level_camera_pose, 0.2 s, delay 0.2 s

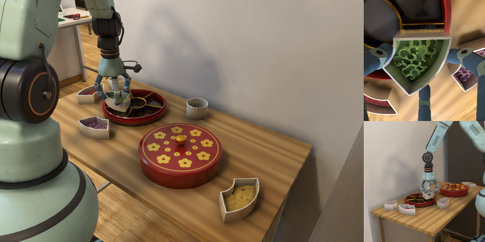R -224 462 869, 0 100 -1, -62 -1 -78, 70, tips 0 -52 146, 33 19 146, -33 20 146. Base. Camera 556, 2 54 84, 100 -3 0
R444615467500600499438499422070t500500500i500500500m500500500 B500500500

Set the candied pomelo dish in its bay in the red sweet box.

R444623467500600499438499422055t500509500i495493498m505494498
